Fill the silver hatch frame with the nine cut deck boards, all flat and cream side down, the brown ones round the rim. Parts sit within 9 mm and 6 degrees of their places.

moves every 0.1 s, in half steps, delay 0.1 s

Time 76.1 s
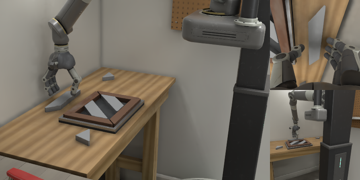C520 R426644629500600500404500529070t500452676i530546679m500546678r470546679e487510584

hold
hold
R500516500t500505500i500495500m500495500r500495500
R500530500
R500534500t500505500i500495500m500495500r500495500
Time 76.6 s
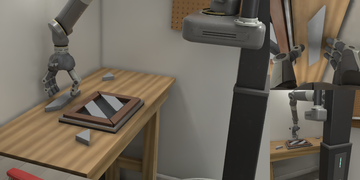C520 R427646629500600500404500530067t500454676i530544679m500544678r470544679e487511585

R500524500t500505500i500494500m500495500r500494500
R502516499t500505500i500494500m500495500r500494500
R500508500t500505500i500494500m500495500r500494500
Rt500505500i500494500m500495500r500494500
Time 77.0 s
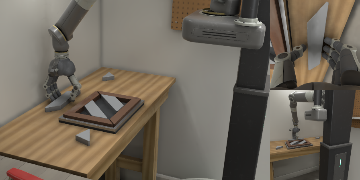C520 R427651629500600500404500529055t500459676i530537679m500538678r470537679e486515586

Rt500505500i500494500m500495500r500494500
Rt500505500i500494500m500495500r500494500
R500498500t500500499i500499499m500495500r500499499
R500496500t500504499i500497499m500498500r500497499
R500488500t500511497i500494498m500496499r500494498
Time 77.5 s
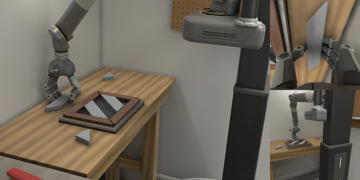C520 R426651629500600500404500529048t500462676i530533679m500533678r470533679e486516586

R500468500t500518496i500491498m500493498r500491498
R500450500t500520495i500490498m500492498r500490498
R501444502e507466487
R500450500i500489497m500491497r500489497
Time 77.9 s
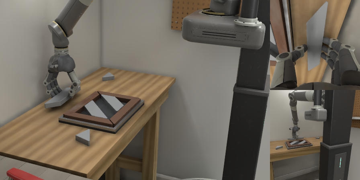C520 R426645629500600500404500530046t500464676i530532678m500532678r470532678e487511585

R499472498
R500492500
hold
hold
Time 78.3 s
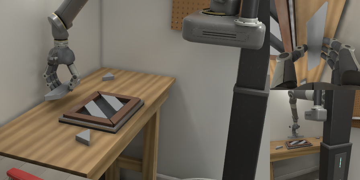C520 R426638629500600500404500529045t500464676i530532678m500532678r470532678e488507583

R525498487500494500500
R553498472500486500500
R581498456500468500500
R601498447500452500500
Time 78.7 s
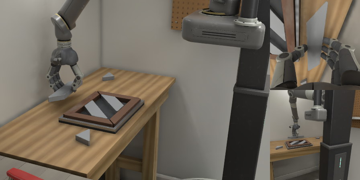C520 R432638626500600500403500525045t500464676i530532678m500532678r470532678e489502581

R612498442500446500500e530424489
R612498442499444498500e529432496
R608502443499446498500
R597504449499454498500
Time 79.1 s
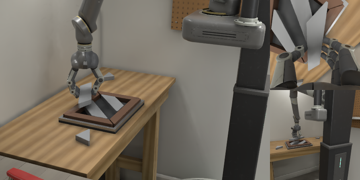C520 R455638614499600500401499485045t500464676i530532678m500532678r470532678e496486579

R576510460501470497500
R551514473501484497500
R525514487499494498500
R507508496
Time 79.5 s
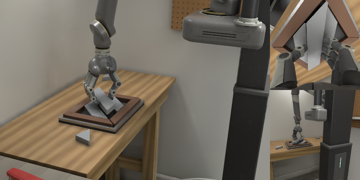C520 R472640605500600501408500461045t500464676i530532678m500532678r470532678e498478584

R501504502
hold
hold
hold
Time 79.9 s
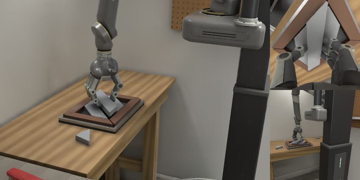C520 R473642604500600500408500461045t500464676i530532678m500532678r470532678e498479585

R499502498
R497506499
R497508499
R500508500
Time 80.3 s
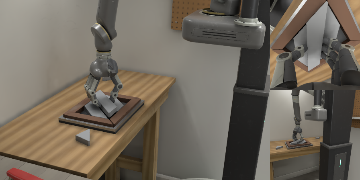C520 R473643604500600500408500461045t500464676i530532678m500532678r470532678e497480585

R501508502
R501506502
R500504500
hold
